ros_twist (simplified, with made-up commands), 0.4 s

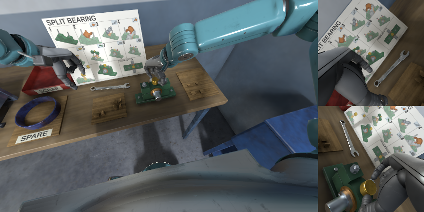R 500 -65 110, 0 0 -100, 85 52 0, 23, tips 14 19 108, 18 71 109, 7 44 64. L 496 216 181, 0 0 -100, -98 21 0, 40, tips 16 -9 124, 15 -84 126, 6 -43 74. Base. Camera 153 -14 453, 52 -11 -85, -20 -98 0

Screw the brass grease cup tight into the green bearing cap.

right_twist: {linear: {x: -0.001, y: -0.003, z: 0.013}, angular: {x: 0.00, y: 0.00, z: 0.00}}
right_gripper: {position: 0.025}
right_thumb: {thumb_x: 0.004, thumb_y: 0.003, thumb_z: -0.003}
right_index: {index_x: -0.002, index_y: 0.004, index_z: -0.003}
right_middle: {middle_x: 0.000, middle_y: -0.001, middle_z: 0.018}
left_twist: {linear: {x: 0.000, y: 0.000, z: 0.000}, angular: {x: 0.00, y: 0.00, z: 0.00}}
left_gripper: {position: 0.040}
left_thumb: {thumb_x: 0.000, thumb_y: 0.000, thumb_z: 0.000}
left_index: {index_x: 0.000, index_y: 0.000, index_z: 0.000}
left_middle: {middle_x: 0.000, middle_y: 0.000, middle_z: 0.000}
cmd_vel: {linear: {x: 0.000, y: 0.000}, angular: {z: 0.000}}
